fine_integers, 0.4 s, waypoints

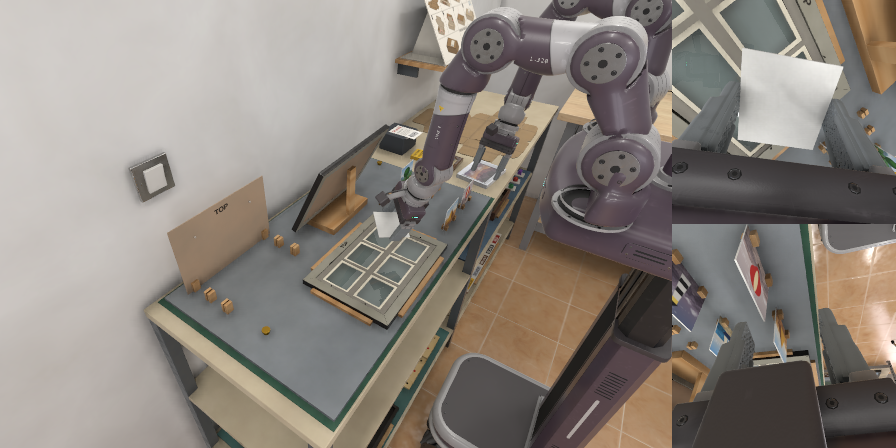R 326 -210 146, 10 29 -95, -99 6 -8, 62. L 449 164 131, 41 -12 -90, 64 -67 38, 75. Base. Camera 121 913 758, 44 -65 -62, -83 -56 0
32560,-21018,14594,-19689,20718,2123,6157,44907,16416,13105,25924,11089,4904,7540,0,0,0

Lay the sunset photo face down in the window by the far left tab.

32512,-21139,14207,-20137,20188,1810,6157,48073,25391,10591,24388,17644,3348,7332,9,-17,-1
